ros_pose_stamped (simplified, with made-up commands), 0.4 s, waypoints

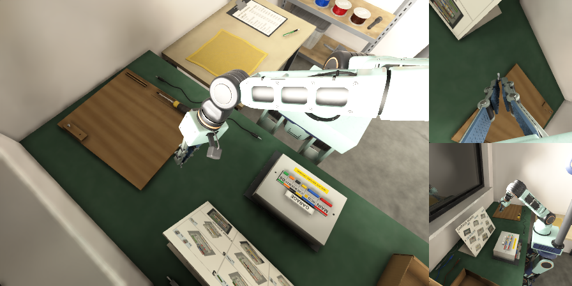R 488 -225 184, 41 -20 -89, 83 -33 45, 8. Base. Camera 614 -38 755, -36 -23 -91, -64 77 6
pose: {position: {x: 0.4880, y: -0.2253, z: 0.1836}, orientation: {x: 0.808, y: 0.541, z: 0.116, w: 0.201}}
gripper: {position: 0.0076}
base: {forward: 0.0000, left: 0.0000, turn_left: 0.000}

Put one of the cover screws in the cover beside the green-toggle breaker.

pose: {position: {x: 0.4101, y: -0.1066, z: 0.1788}, orientation: {x: 0.869, y: 0.472, z: 0.044, w: 0.145}}
gripper: {position: 0.0009}
